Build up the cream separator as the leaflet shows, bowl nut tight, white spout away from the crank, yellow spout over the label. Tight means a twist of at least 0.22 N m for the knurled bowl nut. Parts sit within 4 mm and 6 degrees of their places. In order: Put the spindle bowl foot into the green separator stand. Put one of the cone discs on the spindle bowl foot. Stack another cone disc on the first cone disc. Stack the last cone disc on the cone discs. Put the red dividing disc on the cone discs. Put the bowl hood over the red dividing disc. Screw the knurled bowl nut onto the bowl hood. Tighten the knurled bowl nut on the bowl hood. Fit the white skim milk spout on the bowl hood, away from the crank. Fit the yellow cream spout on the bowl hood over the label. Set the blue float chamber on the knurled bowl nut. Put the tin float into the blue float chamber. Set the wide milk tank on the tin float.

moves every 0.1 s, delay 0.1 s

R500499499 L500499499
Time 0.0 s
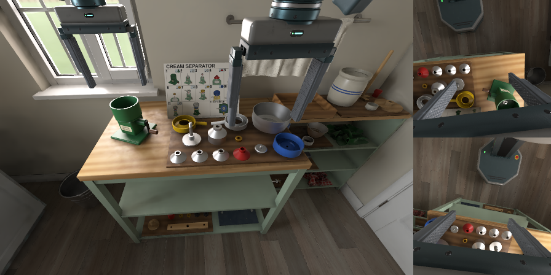C542 R526554318500600500401500489128e609503311 L435554359500600500401500489128e381500295

B502503500
B506509500
B513519500
B520529500
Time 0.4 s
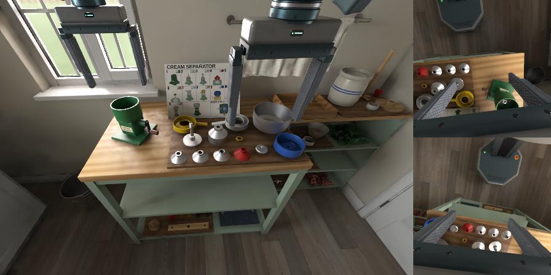C542 R526554318499600500401499489128e609503311 L435553360500600500401500489128e381500295

B526538500
B531545500
B535550500
B538554500
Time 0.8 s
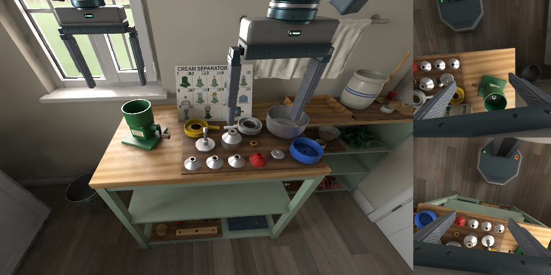C542 R526554318500600500401500489128e611503310 L435554360500600500401500489128e383500294

B539557500
B540558500
B539557500
L499499498 B537554500
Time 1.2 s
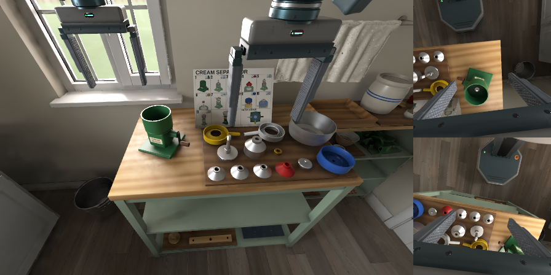C542 R526554318500600500401500489128e612503309 L435554360500600500401500489128e384500293

B534550500
B530544501
B525536501
B519527500
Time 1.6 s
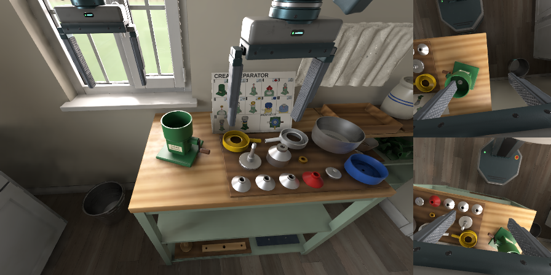C542 R526554317500600500401500489128e612503309 L435554359500600500401500489128e384500293

B512518500
B505508500
hold
hold
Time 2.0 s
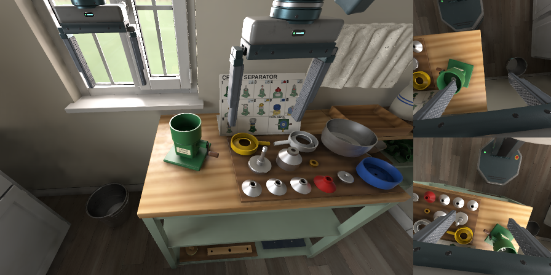C542 R527554317500600500401500489128e610503310 L436554359500600500401500489128e382499294

hold
hold
hold
hold
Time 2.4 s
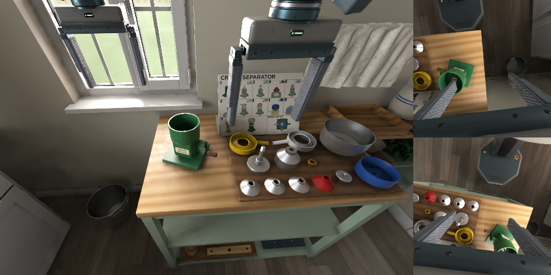C542 R526554318500600500401500489128e609503311 L435554359500600500401500489128e381500295

hold
hold
hold
hold
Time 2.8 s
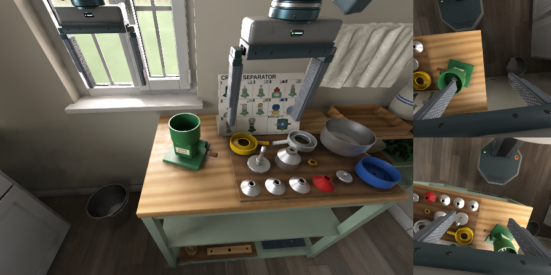C542 R526554318500600500401500489128e609503311 L435554359500600500401500489128e381500295

hold
R503507505 L495504496505504500500
R508516512 L491509493511507501500
R514530522 L487513490516511501500
R519541531e518534508 L485515489519513501500
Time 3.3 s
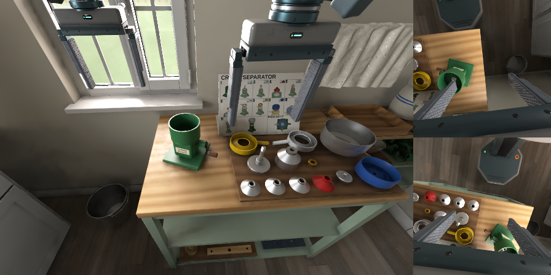C542 R527556319500600500401500489128e610505311 L434555359500600503400500491128e378500293

R523550538e520538507 L485516489519514500500
R526555542500500500480 L485517489520514499488
R528558544 L486517489520514498500
R528559545501500500465 L486516488520514498488
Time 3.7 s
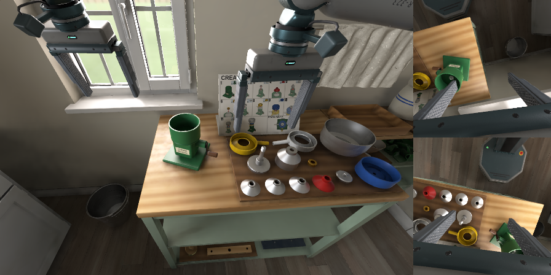C542 R533570330500600499401499489122e616515313 L429560356501597523400500505116e366504284

R527559545 L486516487520514497500
R527559545501500500480e513538503 L486515487519514496488
R527558543e511535502 L487515487519514495500
R526556542501500500480e508531502 L487514487519514495488
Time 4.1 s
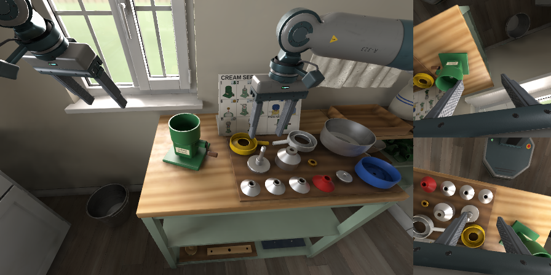C542 R541588344499600499401499489067e621529315 L425565353508590543402500520092e352513273

R523551537 L488515487519514494500
R519544531 L488514487518514494500
R514535522 L490512488516512494500
R509526514 L492509489513510495500
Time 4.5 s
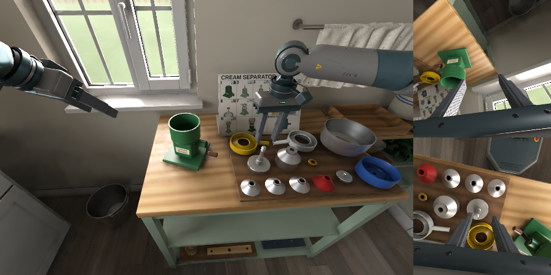C542 R549604356499600499401499489047e624537315 L421570350521579558406500534080e340526259

R505516507 L495505492
R503508503
hold
hold
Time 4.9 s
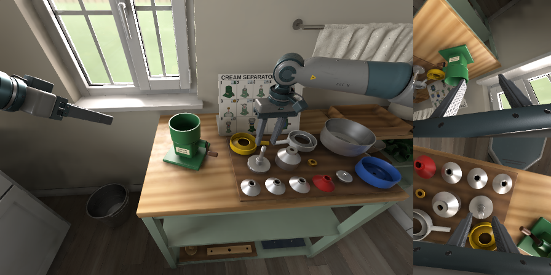C542 R551611360499600499401499489047e625541316 L419572347529571564409500542080e335534250

hold
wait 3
R500498499 L501498498
R500498498
hold
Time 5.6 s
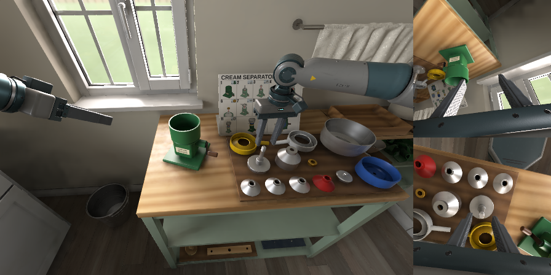C542 R551611360499600500401499489047e624541315 L419572347530571564409500542080e334535250

hold
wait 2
R502501499
R502505500
R502513499
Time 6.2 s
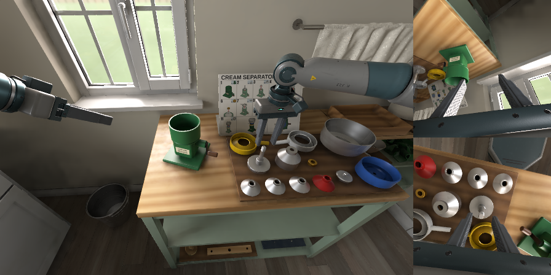C542 R551611359499600500401499489047e625541315 L419572347530571564409500542080e334534250

R502521499
R501527499
R501531499
R500529499
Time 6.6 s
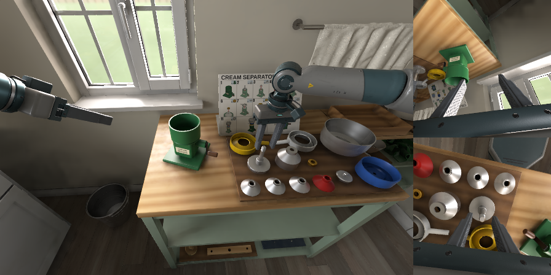C542 R552617360499600500401499489047e625544316 L419572347530571564409500542080e334534250

R500525499
R500516499
hold
hold
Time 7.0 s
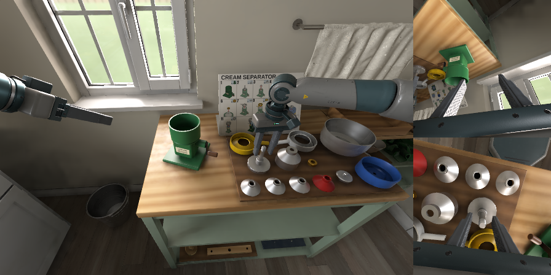C542 R552625359499600500401499489047e625548316 L419572347530571564409500542080e334534250

R500500499501500500460
R500500499500500500460e499497501
R500499499500500500464
hold
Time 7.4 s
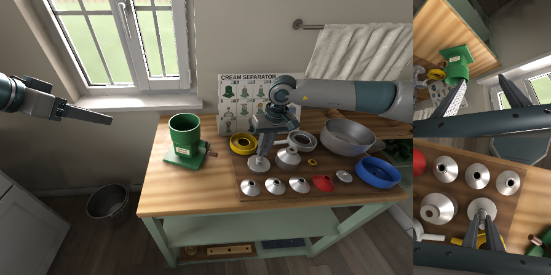C542 R552625359500600500401500489015e625549316 L419572347530571564409500542080e334535250

hold
hold
R500489499500500500500
R498477500
R493459502
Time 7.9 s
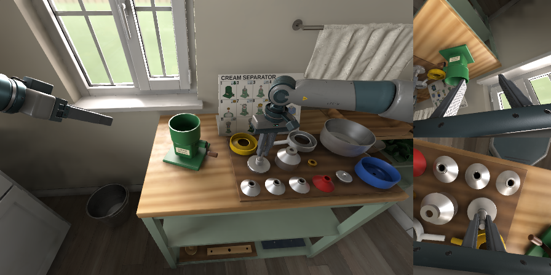C542 R552626359500600500401500489015e625548316 L419573347530571564409500542080e334535250

R486445503
R475436505
R464435508e469466517
R454439511e458464522
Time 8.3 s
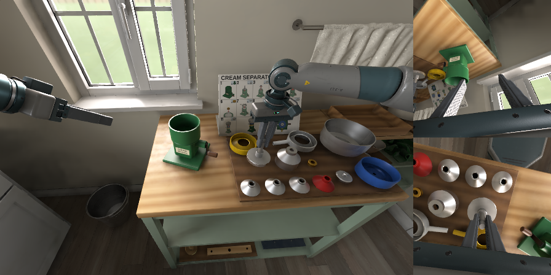C542 R548612360500600500401500489015e622542317 L419573347530571564409500542080e334535250

R447444513
R442449514
R438453514
R437455515
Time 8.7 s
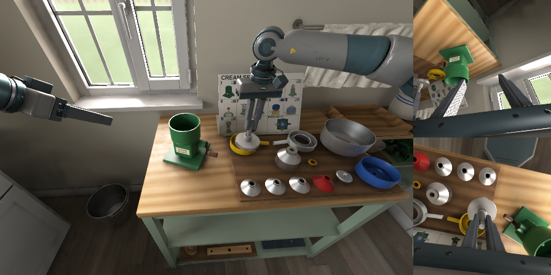C542 R534594365500600499401500489015e609531324 L419572347530571564409500542080e334535250

R436457515
R435459515
R434460515e429477514
R432465516e427480511
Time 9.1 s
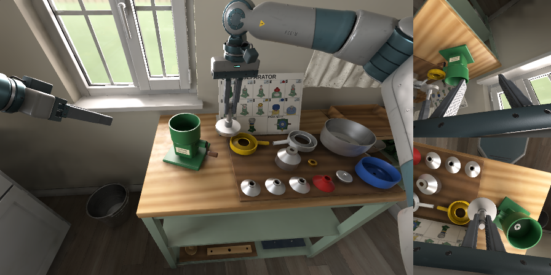C542 R514581370500600499401500489015e590524331 L419572347530571564409500542080e334535250

R430471516e423484509
R430482517e421493508
R433494516e423499506
R443508514
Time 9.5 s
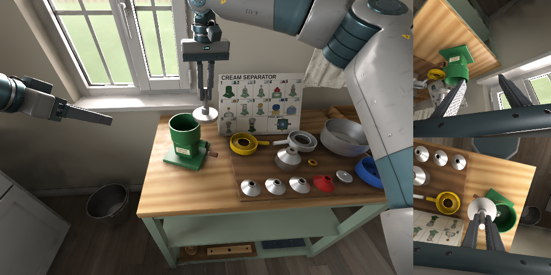C542 R493572375500600499401500489015e567518335 L419572347530571564409500542080e335535250

R456518511
R472521507
R486520503
R495514501
